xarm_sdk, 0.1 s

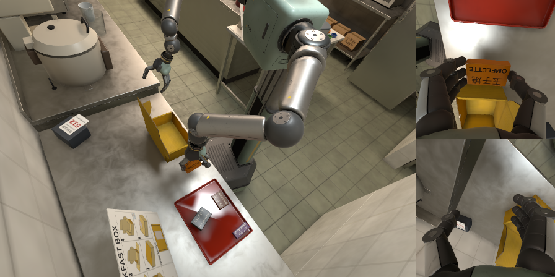R 544 -181 987, 42 1 -91, -75 57 -34, 100, tips 0 -59 145, 23 58 147, 0 58 147, -23 58 147. L 462 313 918, 0 0 -100, 96 27 0, 75, tips 0 50 145, 23 -43 146, 0 -42 146, -23 -42 147. Base. Camera 660 730 1780, -29 -50 -81, -94 31 15
right.set_servo_cartesian([544.2, -181.4, 987.1, -159.4, 14.3, -122.1])
right.set_gripper_position(675)
right.move_thumb(0.0, -59.4, 145.2)
right.move_index(23.0, 57.7, 146.8)
right.move_middle(0.0, 58.4, 146.5)
right.move_ring(-23.0, 58.2, 146.9)
left.set_servo_cartesian([462.0, 313.1, 918.4, 179.9, -0.3, 105.5])
left.set_gripper_position(507)
left.move_thumb(0.0, 50.4, 144.7)
left.move_index(23.0, -42.7, 146.4)
left.move_middle(0.0, -42.5, 146.4)
left.move_ring(-23.0, -42.2, 146.6)
base.move(0.0, 0.0, 0.0)

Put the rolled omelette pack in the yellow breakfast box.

right.set_servo_cartesian([544.1, -181.5, 987.1, -159.4, 14.4, -122.1])
right.move_thumb(0.0, -59.3, 145.4)
right.move_index(23.0, 57.8, 146.3)
right.move_middle(0.0, 58.5, 146.4)
right.move_ring(-23.0, 58.7, 146.7)
left.set_servo_cartesian([472.5, 246.0, 923.4, 180.3, 0.1, 104.5])
left.set_gripper_position(407)
left.move_thumb(0.0, 36.8, 144.1)
left.move_index(23.0, -34.5, 145.8)
left.move_middle(0.0, -35.5, 145.4)
left.move_ring(-23.0, -34.1, 145.6)
base.move(0.0, -0.1, 0.0)
